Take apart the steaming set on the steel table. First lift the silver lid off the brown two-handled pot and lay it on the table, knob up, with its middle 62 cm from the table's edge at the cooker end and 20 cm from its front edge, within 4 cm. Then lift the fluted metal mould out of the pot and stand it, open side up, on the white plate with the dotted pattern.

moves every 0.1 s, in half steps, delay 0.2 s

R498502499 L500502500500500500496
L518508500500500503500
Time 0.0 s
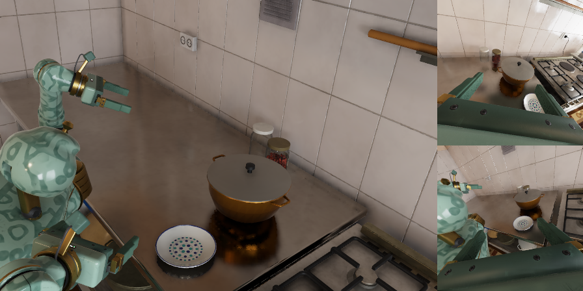C529 R460628391524530592596509472110e463677313 L445625528589539522524502403110e376667548

L551518498496498507495
L579528499494496513500
L592532499494496516495
R499502502 L598534498495496519500e569454521
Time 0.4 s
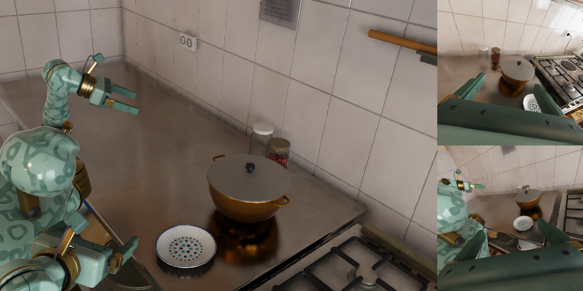C529 R460629391524530592596509472110e463677313 L455628528586545523525501403101e381663550

L598534498493496520494e578452519
L595534499492496522500e582456514
L588532498492496522500
L583530497493496520495
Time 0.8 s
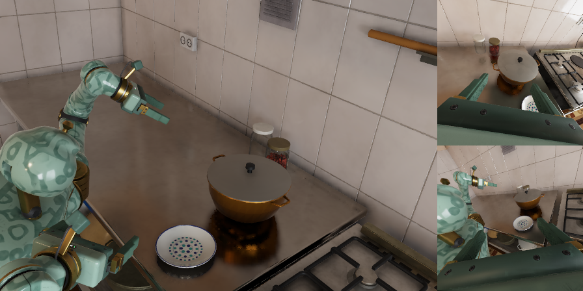C529 R460629391524530592596509472110e463677313 L476635527577559523528500404090e397653554

L579528499492494519500e558452493
L577526499493496518495e534436484
L581528497493496518500e533424476
L588530495492496519495e548424470
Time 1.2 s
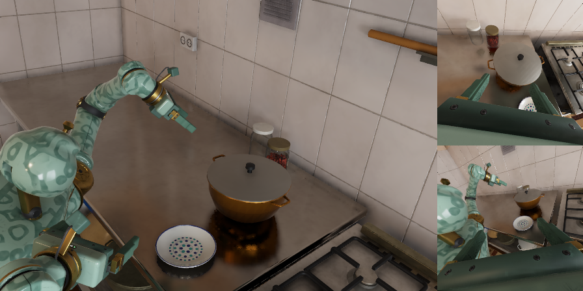C529 R460629391524530592596509472110e463677313 L494642527565572522532500405080e409642553

L592534493492496522500e565432466
L595538496492498522495
L595544496492498519500
L591546498492496516496
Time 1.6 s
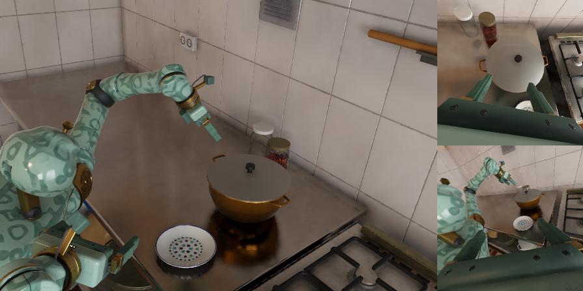C529 R460629391524530592596509472110e463677313 L513649527551584520535500407070e423627545

L580550501494496513500
L563552503495498509500
L539540504496500505500
hold
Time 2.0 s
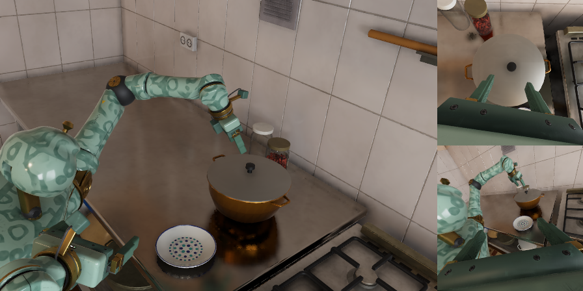C529 R460629391524530592596509472110e463677313 L530660527539590517538501408066e439622537

L501500498
hold
L500502500500500500497
L505516504
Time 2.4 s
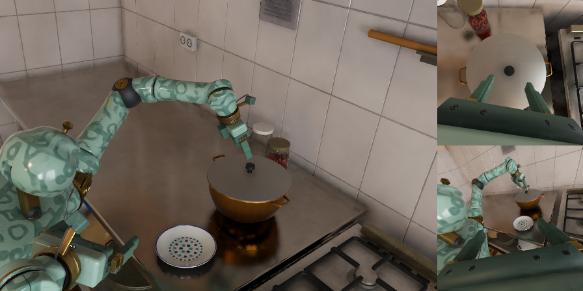C529 R460629391524530592596509472110e463677313 L532662527539591516538500408066e441623537

L512536507500500500497
L519552511
L521558512
L519554511
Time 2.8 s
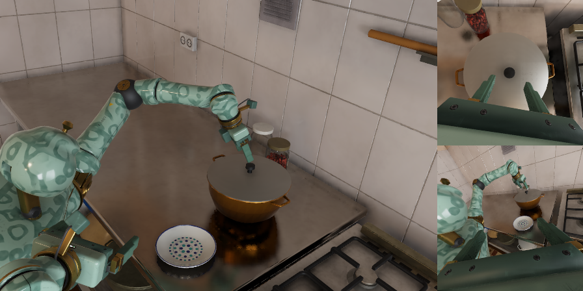C529 R460629391524530592596509472110e463677313 L535669529539591516538500408061e443625537

L516546508500500500497
L513536506
L512526505
L506516502
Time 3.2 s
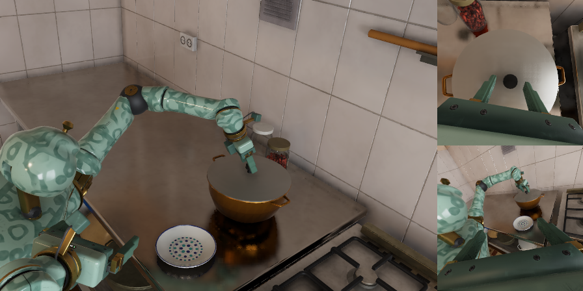C529 R460629391524530592596509472110e463677313 L539679531538591516538500408058e447629538

hold
hold
L499502502500500497460
L500502500501500498460
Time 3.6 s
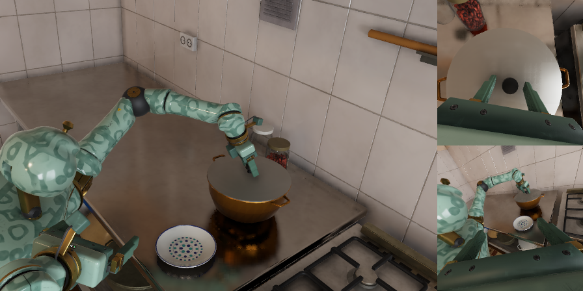C529 R460629391524530592596509472110e463677313 L540681531538591516538500408058e448630538

L498502499500500500460
hold
hold
L499500502500500500469
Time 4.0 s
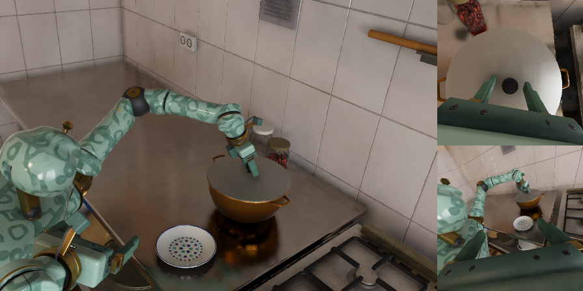C529 R460629391524530592596509472110e463677313 L540681531539591516538500408031e448630538

hold
L497488500e500500500
L498468499
L498448499
L497432497
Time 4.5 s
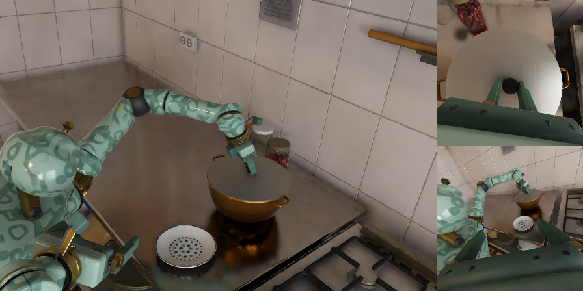C529 R460629391524530592596509472110e463677313 L540680531538591516538500408031e448630538

L497446497
L498476499
hold
hold
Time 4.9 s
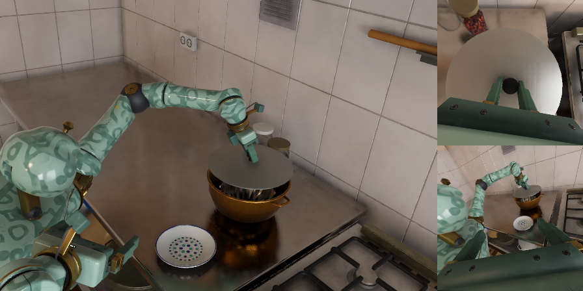C529 R460629391524530592596509472110e463677313 L540669531539591516538500408031e447625535

hold
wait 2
L496498499
hold
hold
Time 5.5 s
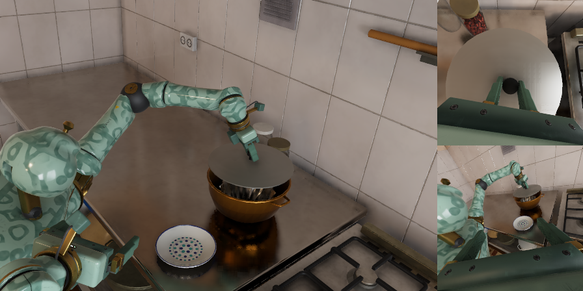C529 R460629391524530592596509472110e463677313 L540669531539591516538500408031e447625535

L493498502
L467498511500492500500
L438498524500484500500
L418496533500478500500
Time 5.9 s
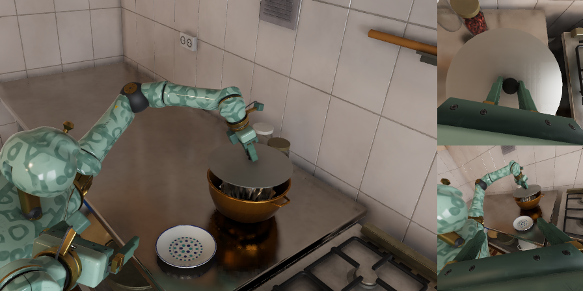C529 R461629391524530592596509472110e463677313 L537669532538591517541500409031e445626537

L405498538500474500500e428522542
L399500540500472500500
L396502541499470502500
L396500541499470502500
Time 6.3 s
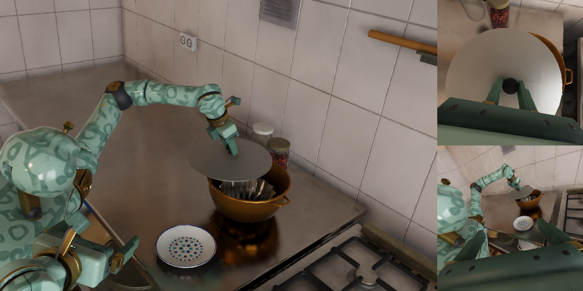C529 R460629391524530592596509472110e463677313 L518668540536590524556500417031e429631546

L394502539499470502500
L394504539499470502500
L393506541502470501500
L393510541502470501500
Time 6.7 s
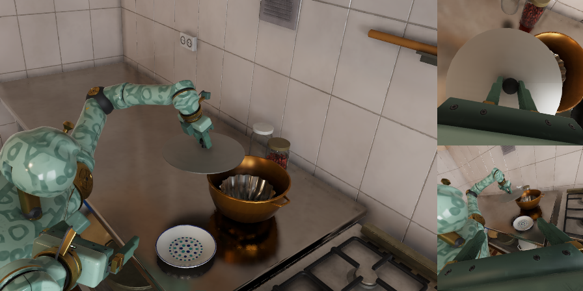C529 R460629391524530592596509472110e463677313 L496669548530591530573499431031e412639551

L393516541499470502500
L394520539499470502500
L394524539500470503500
L395530538500470503500
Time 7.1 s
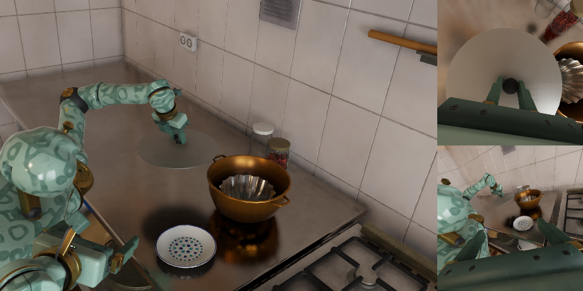C529 R460629391524530592596509472110e463677313 L474672557523591536586499449031e391639549

L400536536499470502500
L406548534499470502500
L412558533502470501500e436522470
L422570528502470501500
